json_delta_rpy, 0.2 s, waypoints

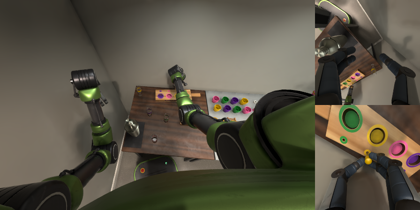R 670 -361 80, 0 0 -100, -34 94 0, 6, tips 0 -13 146, 12 12 148, -12 9 147. L 536 199 322, 0 0 -100, 90 43 0, 56, tips 0 37 146, 12 -35 146, -12 -35 146. Base. Head -15 60. Camera 99 -18 884, 48 -13 -87, -27 -96 0

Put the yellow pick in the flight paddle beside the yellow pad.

{"right": {"position": {"x": -0.6, "y": 0.2, "z": -1.6}, "grip": 0.07, "thumb": {"thumb_x": 0.0, "thumb_y": -2.0, "thumb_z": 0.0}, "index": {"index_x": 0.0, "index_y": 2.0, "index_z": 0.0}, "middle": {"middle_x": 0.0, "middle_y": 2.0, "middle_z": 0.0}}, "left": {"position": {"x": -0.2, "y": 0.0, "z": 0.1}, "rotation": {"roll": -0.1, "pitch": 0.0, "yaw": 0.0}, "thumb": {"thumb_x": 0.0, "thumb_y": -0.1, "thumb_z": -0.6}, "index": {"index_x": 0.0, "index_y": -1.0, "index_z": -0.1}, "middle": {"middle_x": 0.0, "middle_y": -1.0, "middle_z": -0.1}}}
